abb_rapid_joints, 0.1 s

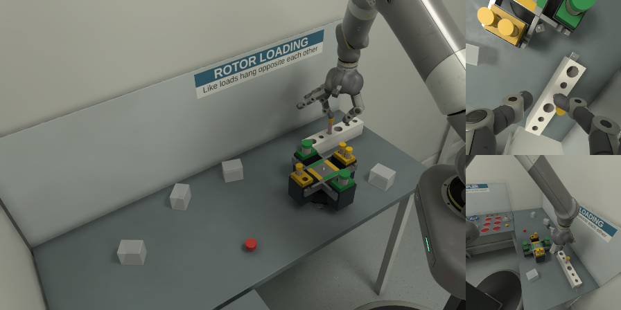R joints 41 45 -32 100 21 52 -82, 306 -512 185, 4 -1 -100, 92 -38 4, 29, tips 0 -27 175, 30 125 157, 0 25 178, -30 125 157. Torso joints 857. Base. Camera 412 621 980, 17 -74 -65, -98 -17 -6
MoveAbsJ [40.8,44.5,-32.5,100.0,21.3,52.1,-82.4], vmax, fine, tool0;
g_MoveTo 29.1;
Set_thumb [0.0,-27.2,175.5];
Set_index [30.3,125.1,156.7];
Set_middle [0.0,25.2,178.0];
Set_ring [-30.3,125.0,156.8];
Set_torso [856.8];
Set_base [0.0,0.0,0.0];

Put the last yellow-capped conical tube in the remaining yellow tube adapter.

MoveAbsJ [39.8,50.7,-36.7,92.0,24.0,56.8,-67.2], vmax, fine, tool0;
g_MoveTo 29.0;
Set_thumb [0.0,-26.9,175.4];
Set_index [30.3,124.9,157.2];
Set_middle [0.0,25.3,178.0];
Set_ring [-30.3,124.3,157.1];
